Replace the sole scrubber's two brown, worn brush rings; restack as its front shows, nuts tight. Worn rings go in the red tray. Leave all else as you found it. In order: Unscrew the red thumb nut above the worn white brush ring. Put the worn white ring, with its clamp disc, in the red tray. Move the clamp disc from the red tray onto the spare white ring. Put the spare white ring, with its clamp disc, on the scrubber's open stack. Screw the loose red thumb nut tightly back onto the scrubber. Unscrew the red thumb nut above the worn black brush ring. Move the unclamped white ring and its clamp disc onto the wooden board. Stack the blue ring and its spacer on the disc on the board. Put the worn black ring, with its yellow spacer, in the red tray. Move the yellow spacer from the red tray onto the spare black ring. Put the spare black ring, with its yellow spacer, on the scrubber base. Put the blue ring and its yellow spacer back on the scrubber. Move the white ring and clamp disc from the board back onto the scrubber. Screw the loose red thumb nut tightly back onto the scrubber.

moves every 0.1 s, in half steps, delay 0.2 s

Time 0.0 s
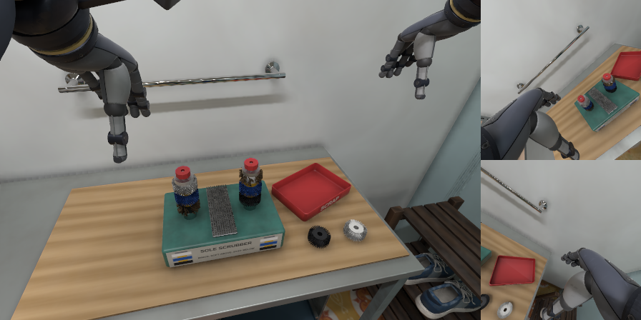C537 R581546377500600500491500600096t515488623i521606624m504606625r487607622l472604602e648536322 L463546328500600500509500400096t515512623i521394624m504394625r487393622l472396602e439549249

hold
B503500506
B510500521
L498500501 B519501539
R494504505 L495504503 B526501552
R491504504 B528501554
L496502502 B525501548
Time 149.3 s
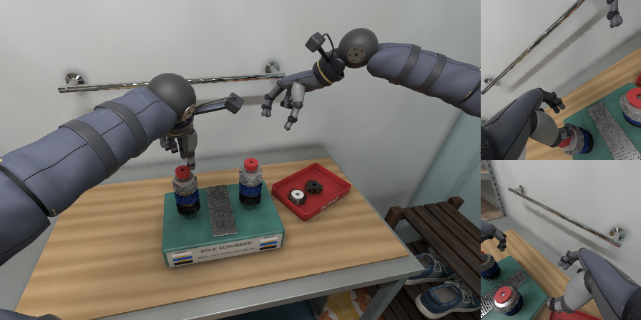C537 R523575393464590476446501584065t515506624i523586625m507587625r490540566l479539559e626551353 L470589366499600501529501404033t523471623i523423625m506423625r490460566l478461560e440547270

R494500496 L450504507498474501500t485513501
L459506520498474501500t483502500e511488519
L477504529501474502500t484489500
R499504507 L500504536501474502500t486481499
L521504530500476500500t496481499
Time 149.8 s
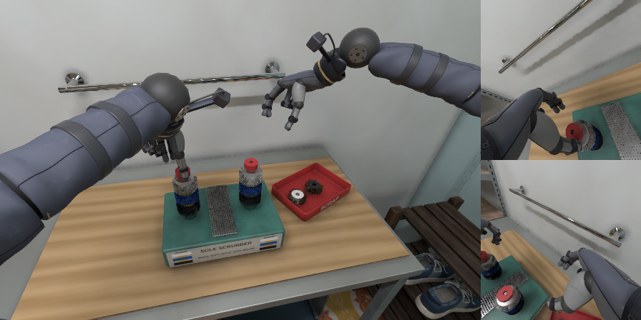C537 R523575392464590476446500584065t515506624i523586625m507587625r490540566l479539559e626551353 L463589364500600500549500413064t525502624i523423625m506423625r490460566l478461560e440546270

R507502505 L533500513500476500500t504485500
R506498499 L535498494503474501500t511490501
L531500478503474501500t515499503
L518500464500472500500t513508503
L502502454497472499500t510516504
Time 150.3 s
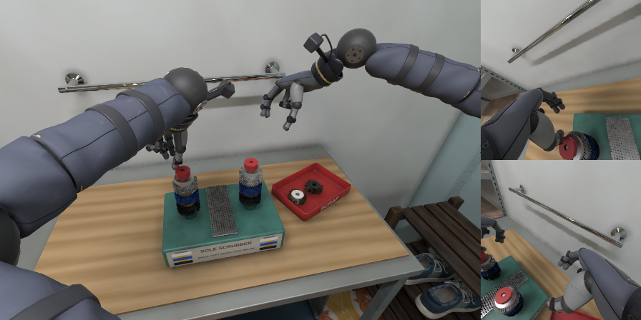C537 R523575393464590476446501584065t515506624i523586625m507587625r490540566l479539559e626551353 L464589369500600501569501428033t504471621i523423625m506423625r490460566l478461560e445544278

R498498496 L486502453497474499500t505524505
L471502459498474501500t496528505
R496496493 L473504460498474501500t492532505
L505508451497474499500t485533504e500492496
L532508456496476500500t479534503
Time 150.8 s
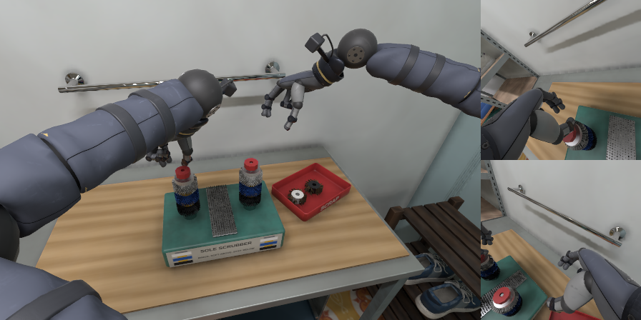C537 R523575394464590476446501584065t515506624i523586625m507587625r490540566l479539559e626551353 L464588362500600502585501447029t534467621i523423625m506423625r490460566l478461560e444543277

L539508483494478501500t472536502
L526506512498482501500t476514499
R502502504 L513502522t492489500
L504504513498498501500t500482501
Lt503484501
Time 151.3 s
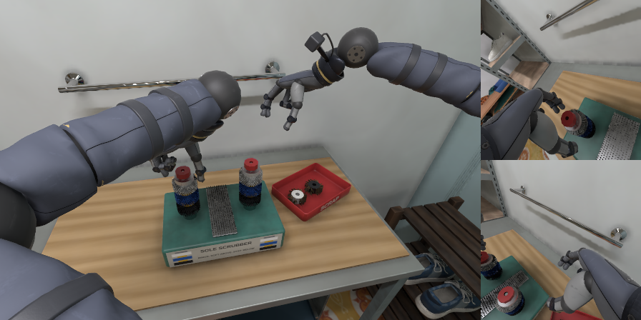C537 R523574392464590476446500584065t515506624i523586625m507587625r490540566l479539559e626551353 L468589357500600501595501468065t514503623i523423625m506423625r490460566l478461560e448541281

L503498496t503492500
R501496497
R500500500 L500500500
L498500501
hold
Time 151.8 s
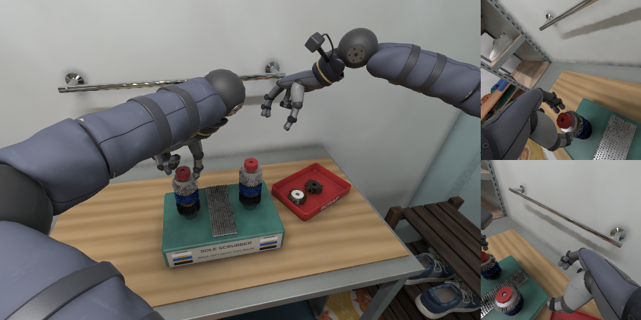C537 R523575392464590476446500584065t515506624i523586625m507587625r490540566l479539559e626551353 L469589359499600500595501469046t515484624i523423625m506423625r490460566l478461560e449541283

R499498498
hold
Lt500495500i500506500m500506500
Lt500489500i500512500m500512500
Lt500489500i500512500m500512500
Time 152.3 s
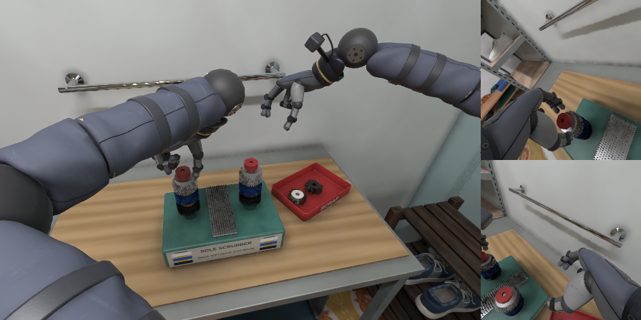C537 R523575393464590476446500584065t515506624i523586625m507587625r490540566l479539559e626551353 L469589359499600500595501469046t515484624i523423625m506423625r490460566l478461560e449541283

Lt500489500m500505500
Lt500502500i500505500m500505500
Lt501489497i499505498m500506497r500500499l501500499
Lt503474491i498512496m499513494r500500497l501500498
Lt505460482i497518493m499518491l501500497
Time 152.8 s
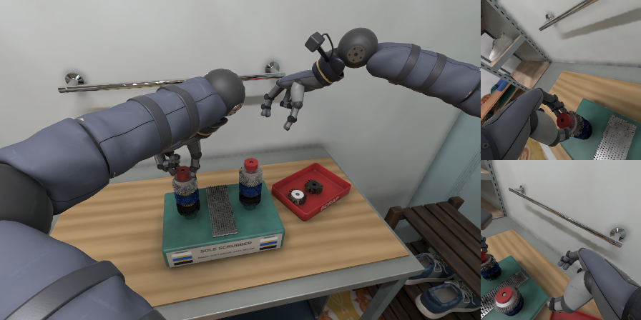C537 R523575393464590476446500584065t515506624i523586625m507587625r490540566l479539559e626551353 L469589359499600500595501469027t515476625i524435626m506434626r490460566l478461560e449541283

L500498500500510500500t505460482i498519493r500500497
L500498500500538500500t505460482i498520493m500519492r500500497l501500497
L498498501500564500500i497521492m500519491r500500497
L498498501500576500500t505462484i496520493m499519492r500500497l500500498e463512442
L500500500500576500500t505465485i497517493m499517492r500500497l500500498
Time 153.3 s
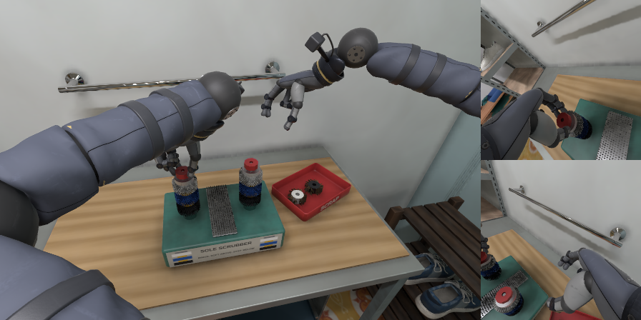C537 R523575393464590476446500584065t515506624i523586625m507587625r490540566l479539559e626551353 L469589359499600500587501451022t515473624i525436625m506436625r490460562l479461556e447542281

L500500500500576500500t503468487i498516494m499515493l500500498
L500500500500578500500t502470489i498515495m500513495r500499498l500499498
L500500500499578498500t502471490i498514496m499512495r500499498l500499498
L500500500499576498500t502472490e485516465
L500500500500576500500t501473491r500499499l500499499
